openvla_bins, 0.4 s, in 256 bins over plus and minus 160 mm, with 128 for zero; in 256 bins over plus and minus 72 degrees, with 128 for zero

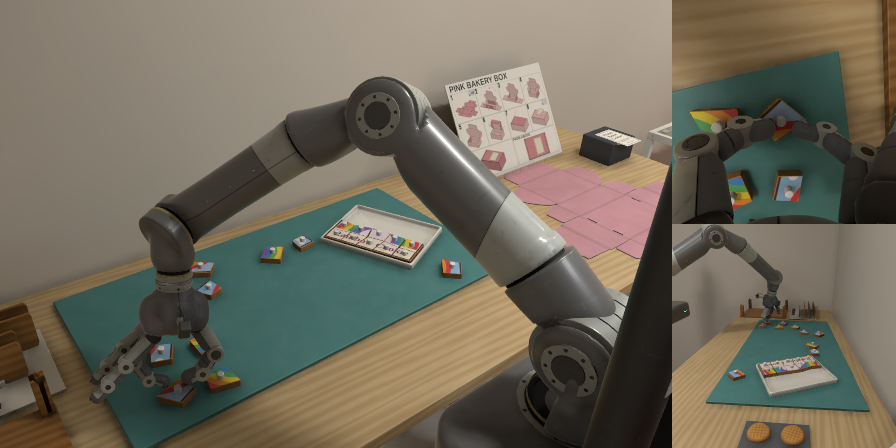R -276 273 1041, -5 97 24, -93 4 -36, 18, tips 0 -22 158, 30 124 157, 0 19 160, -30 124 157. Base. Camera 806, 0 -86 -51

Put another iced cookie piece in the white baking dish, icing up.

127 134 131 128 128 128 7 128 131 128 128 128 128 128 124 128 128 128 128 128 128 128
